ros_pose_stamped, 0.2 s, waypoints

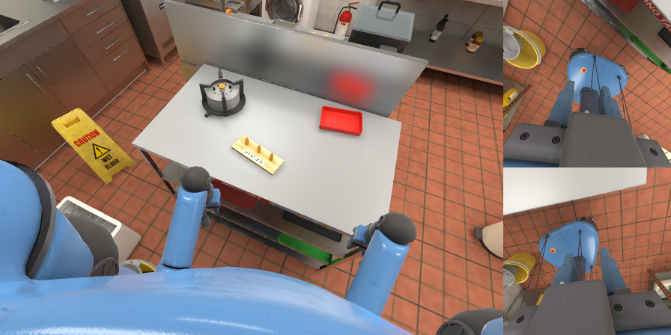R 311 -290 1006, 0 0 -100, -23 -97 0, 38. L 335 215 1006, 0 0 -100, 23 -97 0, 38. Base. Camera 97 14 1755, 50 11 -86, 21 -98 0
right_pose: {position: {x: 0.3107, y: -0.2904, z: 1.0058}, orientation: {x: -0.994, y: 0.114, z: 0.000, w: 0.002}}
right_gripper: {position: 0.0381}
left_pose: {position: {x: 0.3354, y: 0.2153, z: 1.0059}, orientation: {x: 0.993, y: 0.114, z: -0.002, w: 0.000}}
left_gripper: {position: 0.0381}
base: {forward: 0.0000, left: 0.0000, turn_left: 0.000}

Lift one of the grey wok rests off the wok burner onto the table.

right_pose: {position: {x: 0.3175, y: -0.2848, z: 1.0136}, orientation: {x: -1.000, y: 0.001, z: -0.014, w: 0.002}}
left_pose: {position: {x: 0.3449, y: 0.2174, z: 1.0146}, orientation: {x: 1.000, y: -0.008, z: 0.016, w: 0.003}}
base: {forward: -0.0002, left: -0.0001, turn_left: 0.000}
